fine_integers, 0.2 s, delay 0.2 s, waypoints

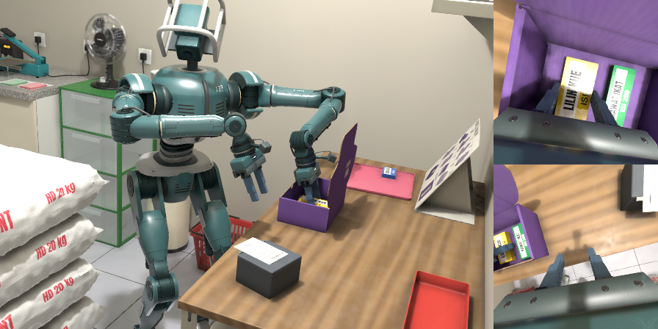R 561 -28 972, 29 29 -91, 52 -85 -10, 45. L 471 255 867, 27 20 -94, 60 -80 0, 56. Base. Camera 1725 -811 1569, -79 50 -34, 51 86 8
56132,-2819,97249,-27837,-7500,-5359,4512,47114,25490,86657,-28452,-9441,-4838,5616,0,0,0

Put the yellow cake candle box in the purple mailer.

56133,-2806,97250,-27832,-7619,-5344,4512,47056,25574,86057,-28442,-9396,-4881,4736,-12,-7,5
